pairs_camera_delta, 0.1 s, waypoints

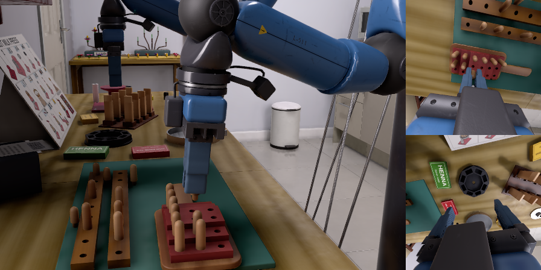R -220 -142 1109, 0 97 26, -18 -25 95, 94. L -11 63 597, -8 97 24, -16 -26 95, 11. Base. Camera 316, 0 -97 -26

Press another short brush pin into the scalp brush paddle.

R: position x=+0 y=-1 z=+0 | L: position x=+0 y=+24 z=+6 rotation rx=-0.1 ry=-0.6 rz=-0.1 grip=-11 | base forward=+0 left=+0 turn_left=+0.0
